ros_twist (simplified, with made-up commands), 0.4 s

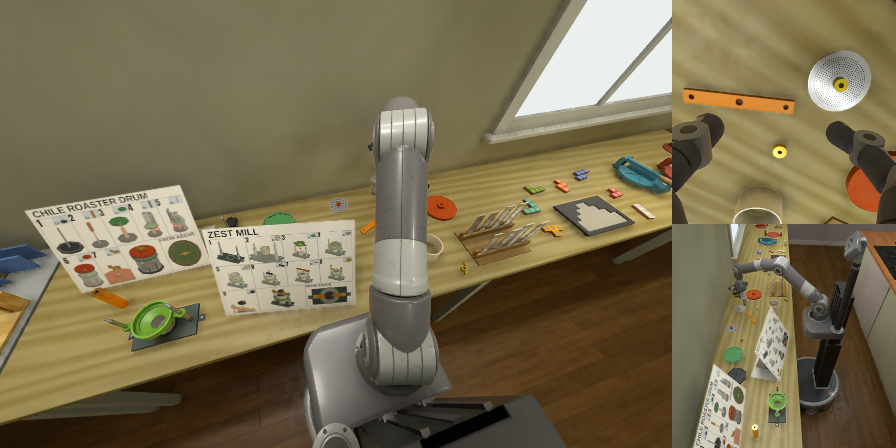R 668 -271 174, -1 0 -100, 49 -87 0, 85, tips 0 -62 176, 30 121 160, 0 46 178, -30 125 157. Base. Head -16 52. Camera 13 135 825, 60 -17 -78, -28 -96 0

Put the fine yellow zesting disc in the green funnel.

twist: {linear: {x: 0.065, y: -0.151, z: -0.171}, angular: {x: 0.00, y: 0.00, z: 0.00}}
gripper: {position: 0.055}
thumb: {thumb_x: 0.000, thumb_y: 0.026, thumb_z: 0.000}
index: {index_x: 0.000, index_y: 0.000, index_z: 0.000}
middle: {middle_x: 0.000, middle_y: -0.031, middle_z: 0.000}
ring: {ring_x: 0.000, ring_y: 0.000, ring_z: 0.000}
cmd_vel: {linear: {x: 0.000, y: 0.000}, angular: {z: 0.000}}
head: {pan: 0.00, tilt: 0.00}
